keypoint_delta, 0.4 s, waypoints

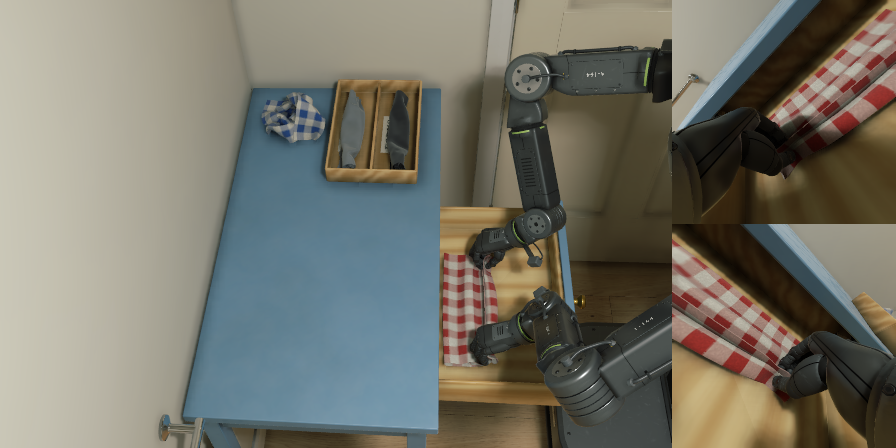R 222 1470 983, -5 100 1, -98 -5 21, 2, tips 13 35 103, 17 49 105, 3 50 104, -10 45 102, -24 46 92. L 203 1471 770, -6 100 0, 100 6 -8, 1, tips 14 -36 103, 18 -49 105, 3 -49 104, -10 -45 102, -23 -46 92. Base. Camera 2154, -6 79 60, 100 8 0

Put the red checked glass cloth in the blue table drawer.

R505502498497501502488499504t500495501i501501500m500502501r500506500l500506500 L504502499498500502489498502t499506501i500499500m500498501r500494500l500495500 B500500500
